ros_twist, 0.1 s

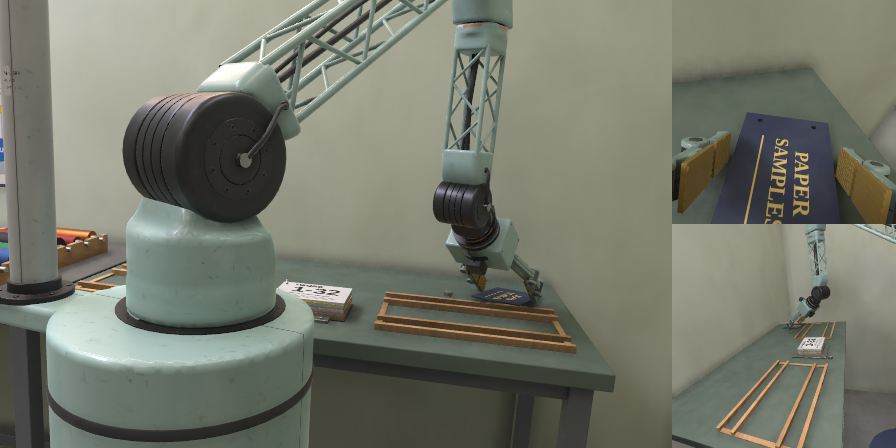R 775 -324 31, 73 -26 -63, -31 -95 3, 114. Base. Camera -511 -355 369, 93 33 -17, 34 -94 5

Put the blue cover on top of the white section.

twist: {linear: {x: 0.000, y: 0.000, z: 0.000}, angular: {x: 0.00, y: 0.00, z: 0.00}}
gripper: {position: 0.097}
cmd_vel: {linear: {x: 0.000, y: 0.000}, angular: {z: 0.00}}
